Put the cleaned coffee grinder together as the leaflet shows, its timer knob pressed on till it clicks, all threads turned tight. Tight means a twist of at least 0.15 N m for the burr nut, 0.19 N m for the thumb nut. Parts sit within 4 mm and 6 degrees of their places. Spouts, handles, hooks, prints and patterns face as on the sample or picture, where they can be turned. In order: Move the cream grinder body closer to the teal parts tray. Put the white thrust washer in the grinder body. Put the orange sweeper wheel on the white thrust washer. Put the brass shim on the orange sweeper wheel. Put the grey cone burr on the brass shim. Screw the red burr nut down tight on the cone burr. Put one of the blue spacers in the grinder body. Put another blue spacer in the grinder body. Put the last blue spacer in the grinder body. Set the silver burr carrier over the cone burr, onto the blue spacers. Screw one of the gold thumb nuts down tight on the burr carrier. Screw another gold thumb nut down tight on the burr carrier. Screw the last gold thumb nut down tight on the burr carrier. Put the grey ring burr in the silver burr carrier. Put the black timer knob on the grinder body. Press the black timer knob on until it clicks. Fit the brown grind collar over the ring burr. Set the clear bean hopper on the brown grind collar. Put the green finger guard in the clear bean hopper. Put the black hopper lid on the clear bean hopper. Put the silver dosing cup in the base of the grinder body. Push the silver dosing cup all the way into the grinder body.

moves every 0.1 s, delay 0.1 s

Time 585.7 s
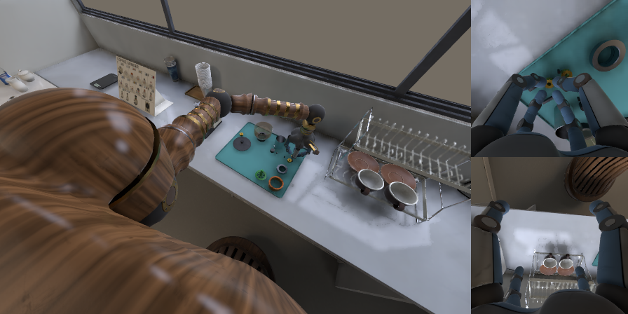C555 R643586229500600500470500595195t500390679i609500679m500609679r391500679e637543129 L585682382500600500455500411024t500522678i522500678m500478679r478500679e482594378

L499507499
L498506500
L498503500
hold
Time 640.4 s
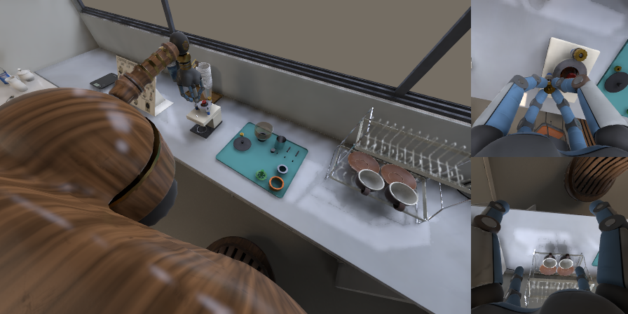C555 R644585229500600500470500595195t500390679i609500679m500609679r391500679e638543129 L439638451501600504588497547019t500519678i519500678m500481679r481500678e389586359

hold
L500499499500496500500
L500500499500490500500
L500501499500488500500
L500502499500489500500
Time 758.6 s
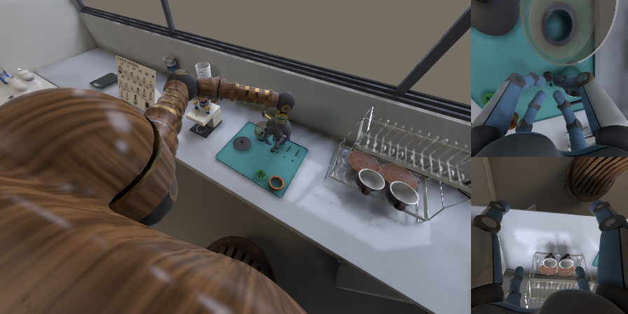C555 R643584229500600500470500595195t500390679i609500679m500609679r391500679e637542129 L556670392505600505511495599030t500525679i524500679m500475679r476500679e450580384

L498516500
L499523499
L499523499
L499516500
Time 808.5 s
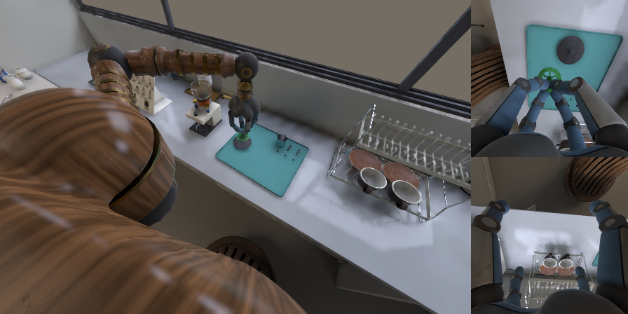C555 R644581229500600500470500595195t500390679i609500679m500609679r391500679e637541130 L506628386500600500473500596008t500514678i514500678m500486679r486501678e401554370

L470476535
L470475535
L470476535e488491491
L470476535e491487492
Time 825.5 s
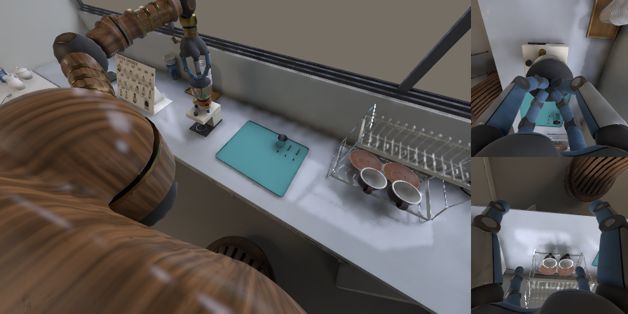C555 R644581229500600500470500595195t500390679i609500679m500609679r391500679e638541130 L452605451500600500473500596013t500516679i516501678m500484678r484501678e394547365

L499503498
L499503498
L500503498
L500503499
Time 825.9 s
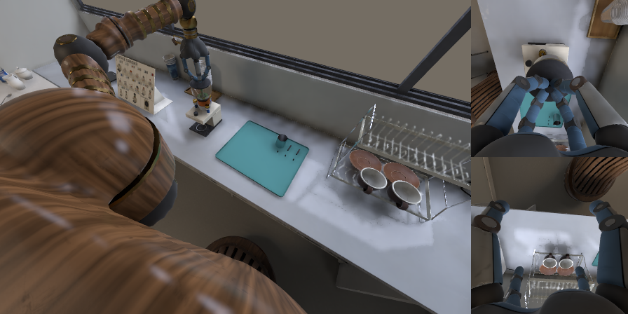C555 R644581229500600500470500595195t500390679i609500679m500609679r391500679e638541130 L452607451500600500473500596012t500516679i516501678m500484678r484501678e394548365

L500503499t501488493i487499493r516501491
L500503499t501488493
L500503498t501488493
L499503498t501488493
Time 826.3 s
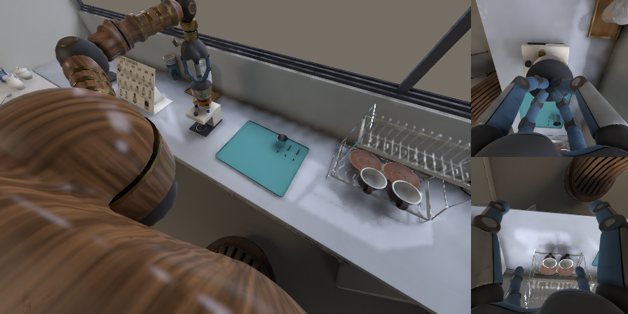C555 R644581229500600500470500595195t500390679i609500679m500609679r391500679e638541130 L452609451500600500473500596012t500516679i516501678m500484678r484501678e394549365

L499502499t501488493
Lt501488493
Lt501488493
Lt501488493
Lt501488493i488499493
Lt501494497i494500497m500510495r508501496
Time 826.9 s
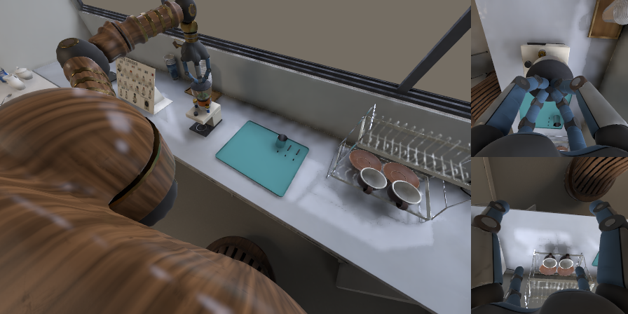C555 R644581229500600500470500595195t500390679i609500679m500609679r391500679e638541130 L452610451500600500473500596013t500517679i517501679m500484679r483501679e394550365

Lt500500501i499500500m500501500r501500500
Lt500501500i501500500m500499500r499500500
Lt500501500i501500500m500498500r499500500
Lt500502499i502500499m500498499r498500499
L500501499t500503499i503500499m500498499r497500499
Li503500500m500497500r497500500
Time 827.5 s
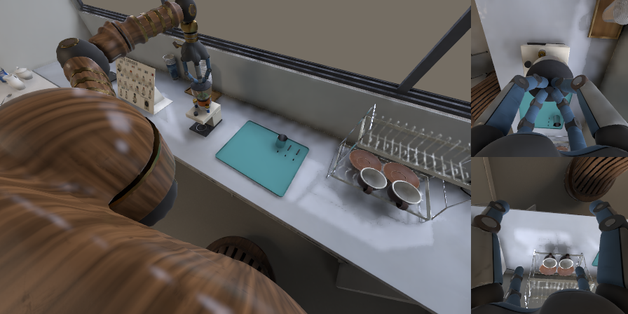C555 R644581229500600500470500595195t500390679i609500679m500609679r391500679e638541130 L452610451500600500473500596019t500520678i519501678m500481678r481501678e394550365

Lt500502500
L499495498i501499501
L500490498
L503485497i501499500e504489501
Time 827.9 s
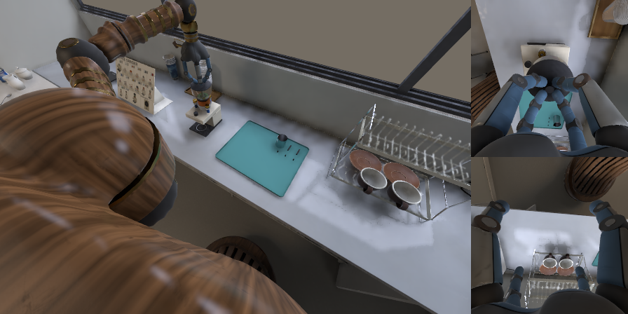C555 R644581229500600500470500595195t500390679i609500679m500609679r391500679e638541130 L452608451500600500473500596023t500521678i522500679m500479679r479501678e394549365

L507479495m500499500r499499500
L518479490500497499500t500506500i506500500m500494500r494499500
L532485484500492498500t500512500i511500500m500488500r488500500
L541496479500486497500t500516500i516500500m500484500r484500500e507500505
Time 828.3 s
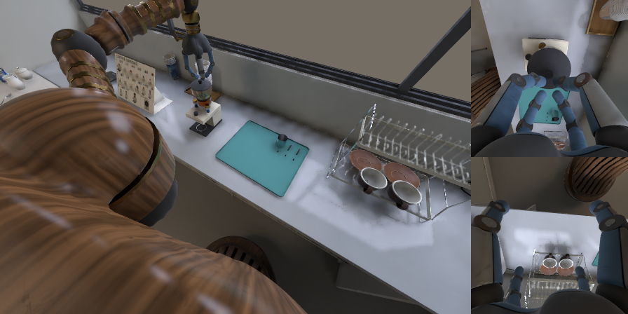C555 R644581229500600500470500595195t500390679i609500679m500609679r391500679e638541130 L461601447501600500468500595034t500528678i527500679m500473678r474500678e395545365

L545507478499479495500t500517500i518500500m500482500r482500500e506505505
L544516478499474493500t500517500i518500500m500482500r482500500e505510505
L543520478498473493500t500517500i518500500m500482500r481500500e505514505
L542520478497473492500t500514500i516500500m500484500r484500500e506516506
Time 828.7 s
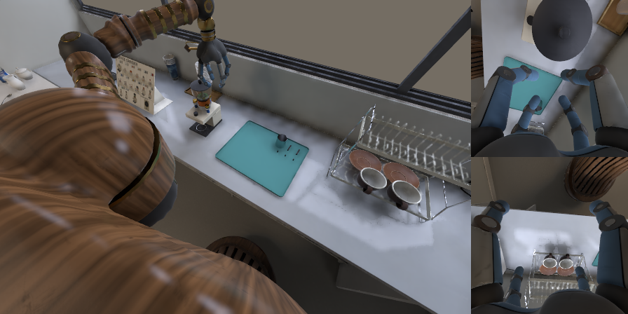C555 R644581229500600500470500595195t500390679i609500679m500609679r391500679e638541130 L481607438509600501436505577079t500550679i548500678m500452678r452500678e397548367

L542520479497473492500e505515505
L542522479496473492500e508517507
L543522478496474492500e509517507
L542521479495474492500
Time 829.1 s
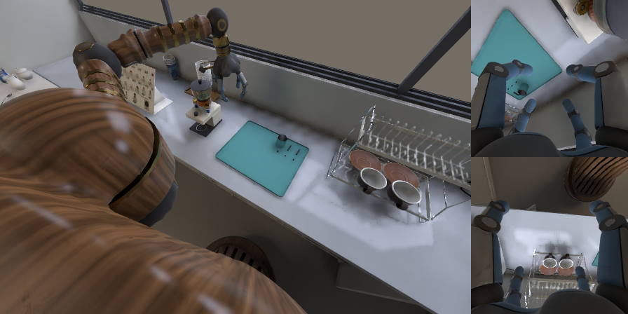C555 R644582229500600500470500595195t500390679i609500679m500609679r391500679e638541130 L501617428520598502412517544097t500558679i559500679m500441678r442500678e400555369

L541520479494474492500
L542521479494474492500e513518508
L542522479493474492500e515517508
L542521479492474492500e516520508
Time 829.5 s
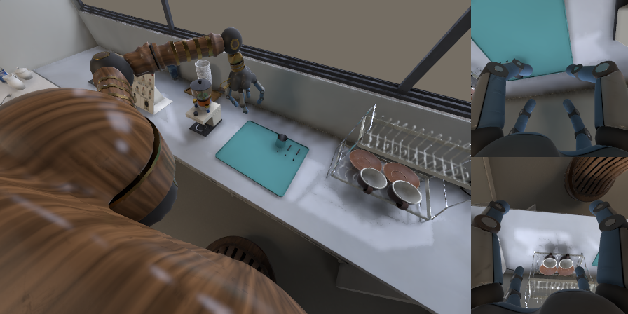C555 R644582229500600500470500595195t500390679i609500679m500609679r391500679e637541130 L520626420529596503404529503097t500558679i559500679m500441678r442500678e405562373

L542521478492475492500e518522508
L541522479492475492500e517521507
L541522480491475492500
L540524480490475492500
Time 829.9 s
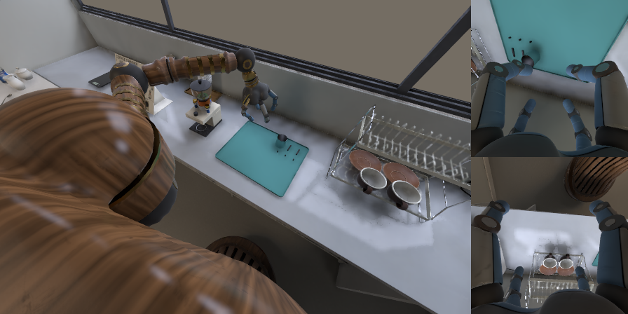C555 R643581229500600500470500595195t500390679i609500679m500609679r391500679e637541130 L539636411539592504415537462097t500558679i559500679m500441678r442500678e413571376

L538527481490476492500
L534532483490477492500e517533501
L529538485490479492500e515535498
L522539488492484494500
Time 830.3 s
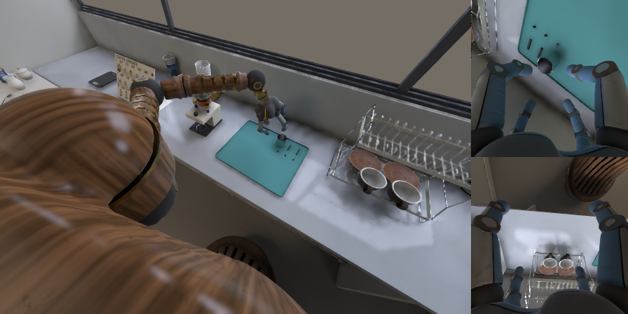C555 R643582229500600500470500595195t500390679i609500679m500609679r391500679e637541130 L556651403547588504439537430097t500558679i559500679m500441678r442500678e420586377

L513535493496492497500
L505526497499497499500
L500516498500499499500
L499508499
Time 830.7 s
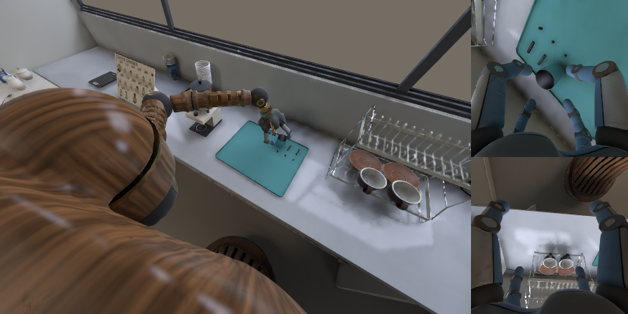C555 R643582229500600500470500595195t500390679i609500679m500609679r391500679e637541130 L560663401550587505445535424097t500558679i559500679m500441678r442500678e423596375

hold
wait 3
L498500500
L497500501
hold
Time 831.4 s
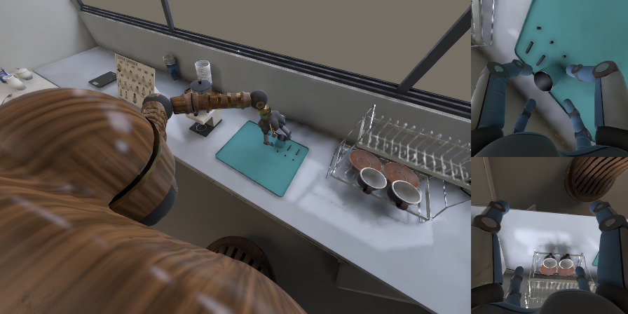C555 R643582229500600500470500595195t500390679i609500679m500609679r391500679e637541130 L560664401550587505445535424097t500558679i559500679m500441678r442500678e423596374

hold
hold
L499504500e502499501
L498510500
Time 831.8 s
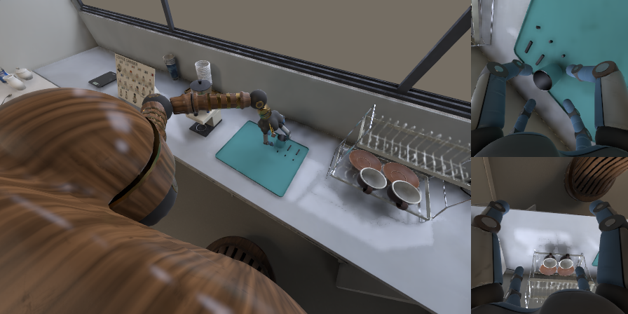C555 R643582229500600500470500595195t500390679i609500679m500609679r391500679e637541130 L560664401550587505446535424097t500558679i559500679m500441678r442500678e423596375

L498515500
L499518500
L499515500
L499511500
